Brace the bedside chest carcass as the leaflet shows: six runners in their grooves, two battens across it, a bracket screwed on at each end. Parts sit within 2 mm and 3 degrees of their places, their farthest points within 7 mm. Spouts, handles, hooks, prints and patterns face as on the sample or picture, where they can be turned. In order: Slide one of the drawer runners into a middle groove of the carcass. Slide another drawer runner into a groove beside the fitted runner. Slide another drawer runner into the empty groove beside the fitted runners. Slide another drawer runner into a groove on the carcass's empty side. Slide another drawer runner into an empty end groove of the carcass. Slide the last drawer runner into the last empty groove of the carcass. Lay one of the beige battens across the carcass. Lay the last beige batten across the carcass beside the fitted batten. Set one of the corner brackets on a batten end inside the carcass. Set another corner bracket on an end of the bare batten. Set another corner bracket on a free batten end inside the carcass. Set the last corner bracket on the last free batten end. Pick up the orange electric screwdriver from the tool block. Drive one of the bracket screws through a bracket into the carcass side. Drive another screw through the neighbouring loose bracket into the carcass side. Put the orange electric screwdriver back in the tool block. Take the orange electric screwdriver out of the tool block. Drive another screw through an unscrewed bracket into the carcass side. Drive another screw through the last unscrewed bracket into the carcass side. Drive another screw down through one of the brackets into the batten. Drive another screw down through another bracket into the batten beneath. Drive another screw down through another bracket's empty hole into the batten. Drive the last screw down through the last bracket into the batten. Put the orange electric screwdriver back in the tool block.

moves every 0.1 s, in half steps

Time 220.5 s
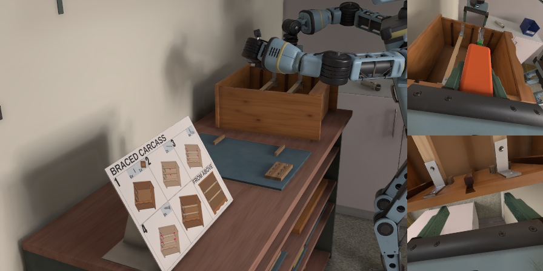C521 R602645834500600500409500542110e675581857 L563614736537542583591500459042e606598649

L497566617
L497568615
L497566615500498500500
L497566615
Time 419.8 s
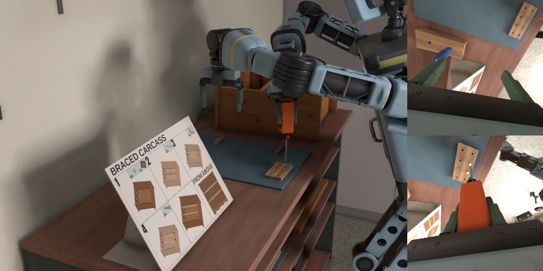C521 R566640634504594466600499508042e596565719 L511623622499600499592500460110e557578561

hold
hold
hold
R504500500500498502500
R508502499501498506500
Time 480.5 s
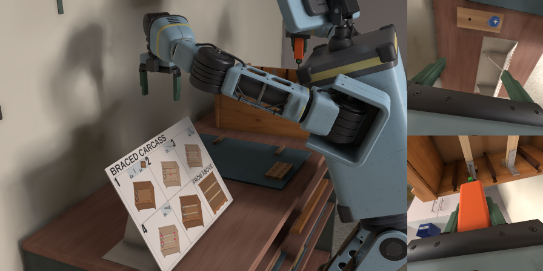C521 R608615809516591537408500540042e641592730 L464608608499600499585500447110e503571545

R502514502
R502518502
R504522502
R504528504496502502500
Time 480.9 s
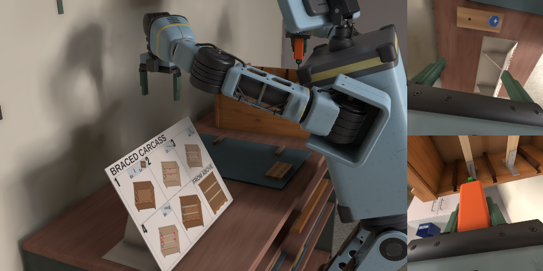C521 R608615809516591538408500540042e641592730 L464608608499600499585500447110e503571545

R504528504
R504530504
hold
R505530506
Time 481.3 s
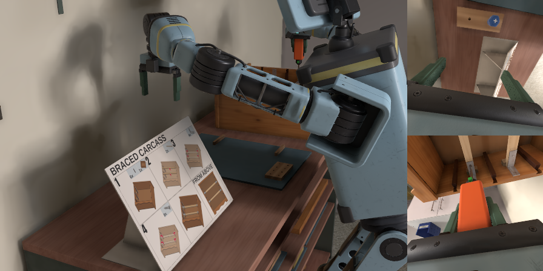C521 R608615809517591539408500540042e641593729 L464608608499600499585500447110e503571545

hold
R505530506
hold
R507530505
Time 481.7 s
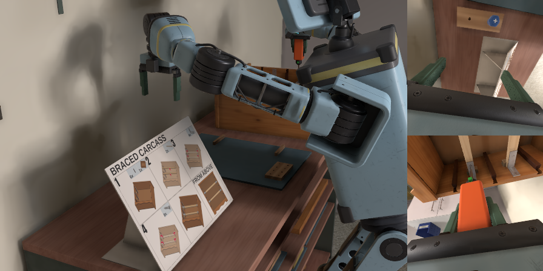C521 R608616809517591538408500540042e641593730 L464608608499600499585500447110e503571545

R507530505
hold
R505530506
R504530504
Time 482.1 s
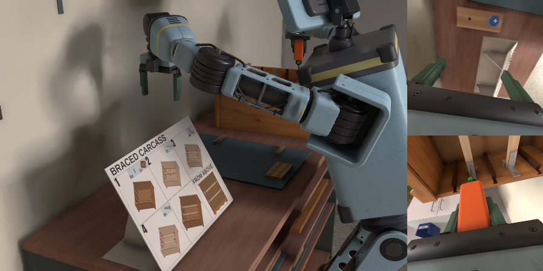C521 R608616809517591538408500540042e641593729 L464608608499600499585500447110e503571545

R504532504
hold
hold
R507532505
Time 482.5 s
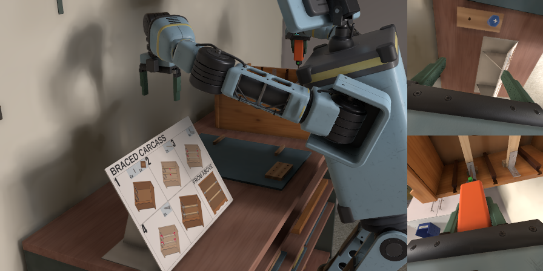C521 R608616808517591539408500540042e642593729 L464608608499600499585500447110e503571545

hold
R507532505
hold
hold
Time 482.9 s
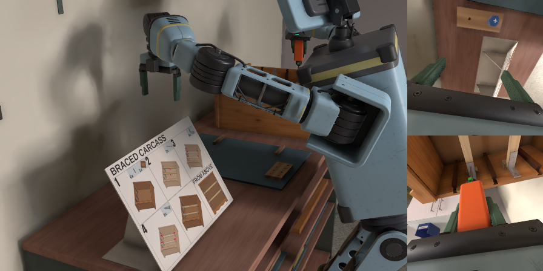C521 R608617809516591539408500539042e642593729 L464608608499600499585500447110e503571545

R505530506
hold
hold
hold
hold
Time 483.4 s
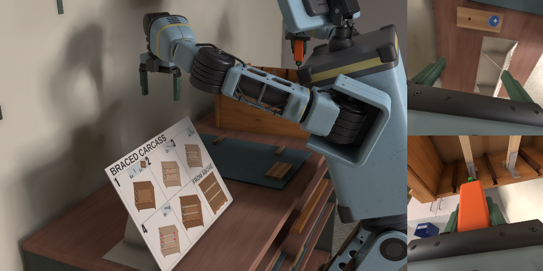C521 R608617809516591539408500538042e642593729 L464608608499600499585500447110e503571545

R506512503
R504498504
R502494502
R502494498 L502500498
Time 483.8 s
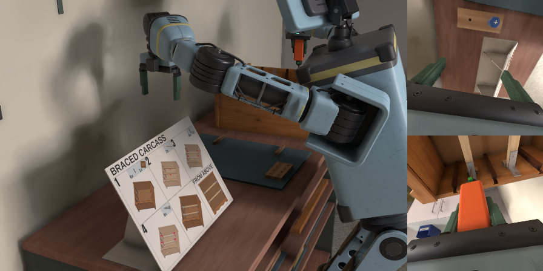C521 R609617809516592536409500541042e641593730 L464608609499600499585500447110e503571545

R500490496 L513500491
R500486498 L529500485
R498476498 L546500480
R494464497500502500500 L556500475
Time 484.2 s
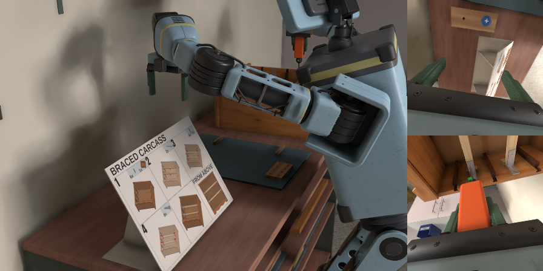C521 R609613809516592536409499541042e640592730 L472608605498600499585501447110e502571539

R480452484498510504500 L552500477
R463448469499518508500 L540502480
R437452452499528514500 L523502488
R418458438498538518500e472472499
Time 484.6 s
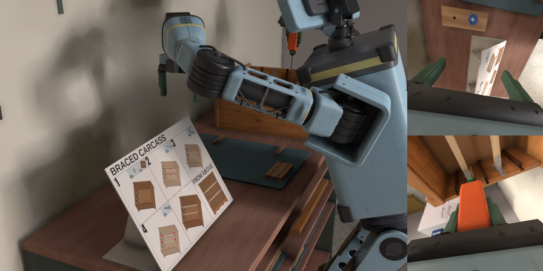C521 R598602801514594533418492556042e635587730 L479607602498600499585501447110e502570531

R405462427494544521500e464468497
R400464421494548523500e460470498 L500502500
R400468417494550521500e461470494
R401472413494550521500e461462494
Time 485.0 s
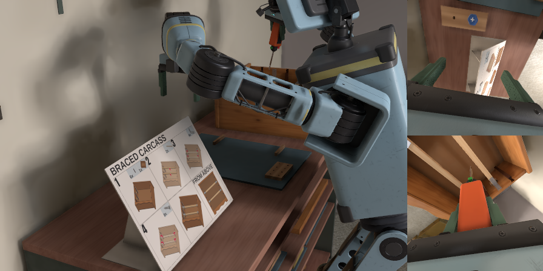C521 R577594783509596525445484582042e627580729 L479607602499600499585501447110e502570531

R409482406492550519500e473466491
R418492397492552519500e479474494
R425502391492552517500e485484495
R433510384489552515500e486492497
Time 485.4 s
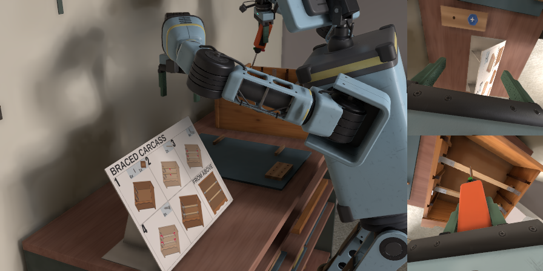C521 R559594761505598518483483597042e622574728 L479607602499600499585501447110e502570531

R437514381489552515500e486494497
R436514379489552515500e480496498
R436514379489552513500e471488495
R436514379487554511500 L500500500
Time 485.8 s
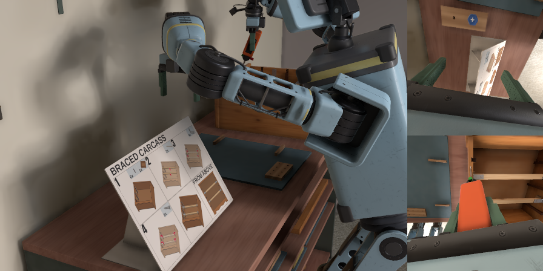C521 R546597735500599510523490597042e618573727 L479607602499600499585501447110e502570531

R436516379487554509500
R437514381487554509500
R438514381487552507500e452478482
R438514379487552507500e448476479
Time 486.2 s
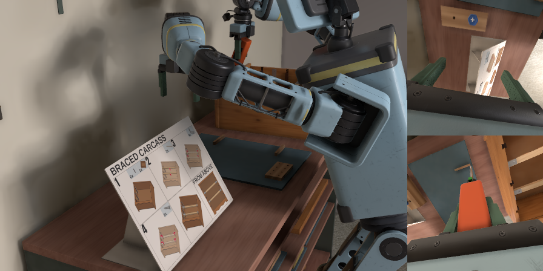C521 R532600709496600503559500580042e608569724 L479608602499600499585500447110e502570531

R436514379486554505500e439476474
R435512382484554504500e437474468
R433516384484554504500e434478464
R429518388484552502500e430482458
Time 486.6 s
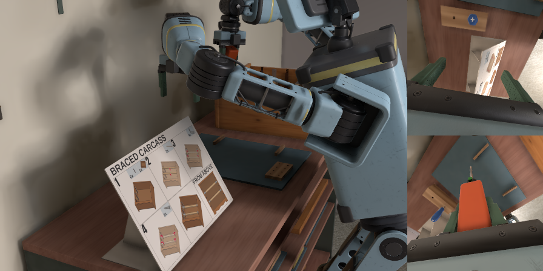C521 R518604683493600495586509550042e594564717 L479608602499600499585500447110e502570531

R420522397484552502500
R411526404484554500500
R405530411482554500500
R400534415482552498500
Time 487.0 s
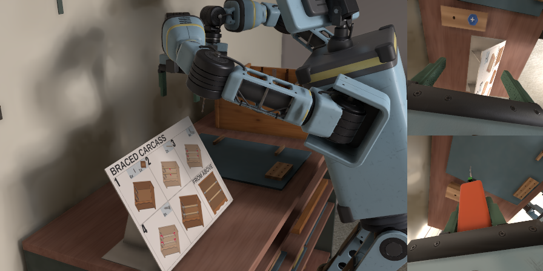C521 R498610662490598486599512511042e576562705 L479607602499600499585501447110e502570531

R398534417482552496500
R398534417484552496500
R400532419484552496500
R402534421482550496500
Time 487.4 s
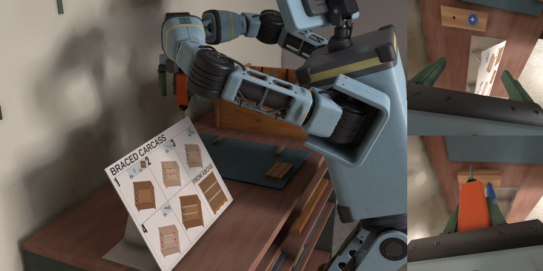C521 R477618644488597478596506472042e557568687 L479607602499600499585501447110e502570531

R415536432484544496500
R430538444487534495500
R452532464492524499500
R474526482494514501500
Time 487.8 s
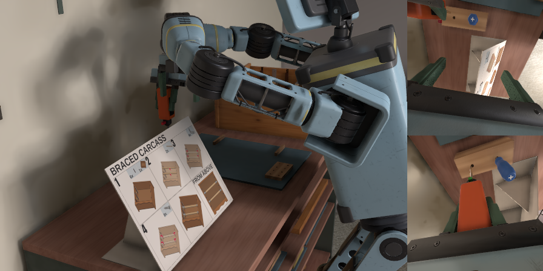C521 R464625633485595473587500451042e547577670 L479608602499600499585500447110e502570531

R488514497
R496506500
hold
hold
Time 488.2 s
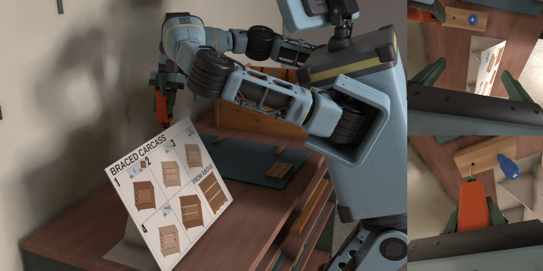C521 R463627633484595472587500450042e546579669 L479607602499600499585501447110e502570531

hold
hold
R502502500
R504508498
R505514493498500502500
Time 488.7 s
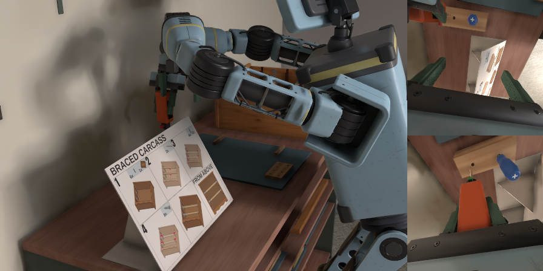C521 R463628632484595472587500450042e546579670 L479608602499600499585501447110e502570531

R507518493
R508522495
R506524495500500502500
R504528498
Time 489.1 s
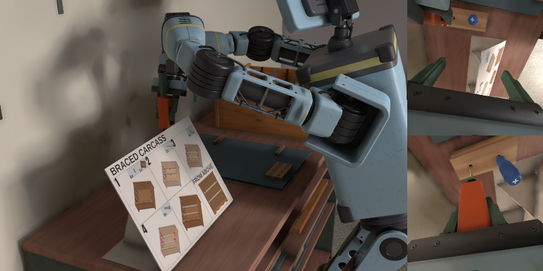C521 R465633631483594471587501450042e547580673 L479608602499600499585500447110e502571531

R502532500
R500538500
R500544500
R502544500
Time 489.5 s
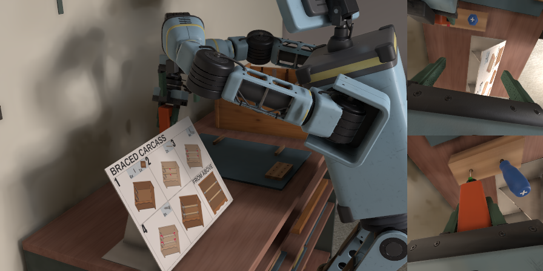C521 R465642631482594471587501450042e546584674 L479608602499600499585501447110e502570531

R502540502e498514502
R500528502e500508498
R502518500
R502508500
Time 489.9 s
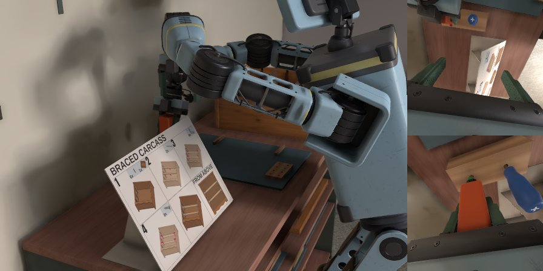C521 R465649631482594471587501450042e546587675 L479607602499600499585501447110e502570531

R500504502
R500500502
hold
hold
hold
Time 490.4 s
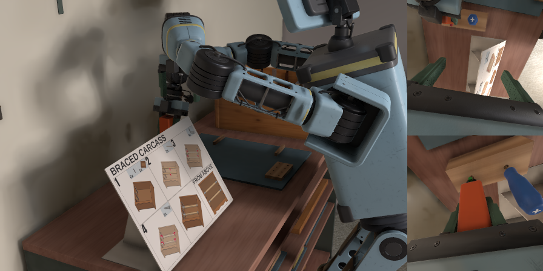C521 R465649631482594471587501450042e546587675 L479608602499600499585501447110e502570531

R500502502500502500528
hold
hold
hold
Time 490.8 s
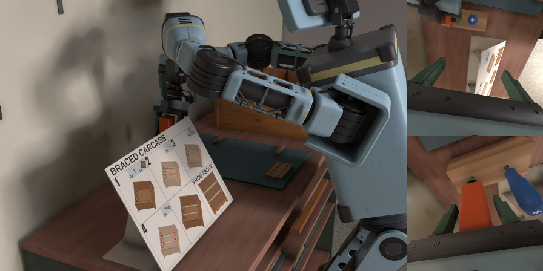C521 R465650631482594471586501449070e546587675 L479608602499600499585500447110e502570531

R500498498
R500488498
R500474498
R502452500
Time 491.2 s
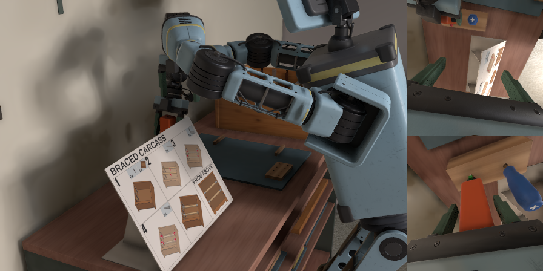C521 R465647631482594471586501449070e546586675 L479608602499600499585500447110e502570531

R502432500
R500416498
R500410498
R498420500
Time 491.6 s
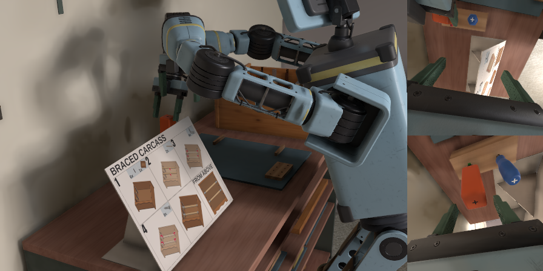C521 R465630631482594471586501449070e547578673 L479607602499600499585501447110e502570531

R500436500
R500460500
R500476500500498500500
hold
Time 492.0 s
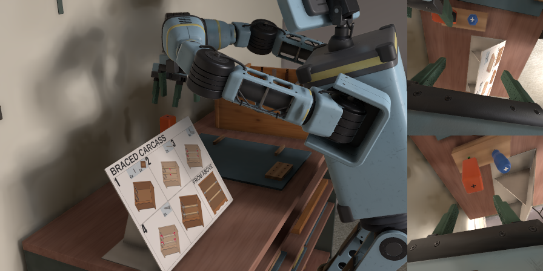C521 R465620631482594471586501450070e548574671 L479608602499600499585500447110e502570531

hold
hold
hold
hold
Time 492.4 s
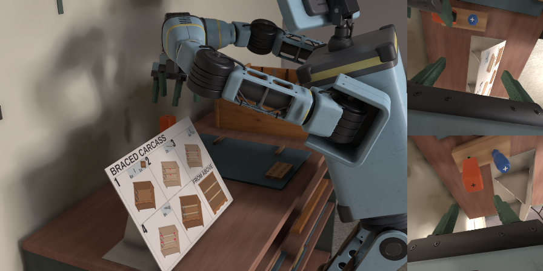C521 R465619631482594471587501450070e548574671 L479608602499600499585500447110e502570531

hold
hold
hold
hold
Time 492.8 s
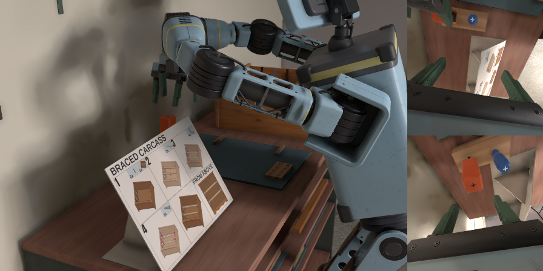C521 R465619631482594471587501450070e548574671 L479607602499600499585501447110e502570531

done
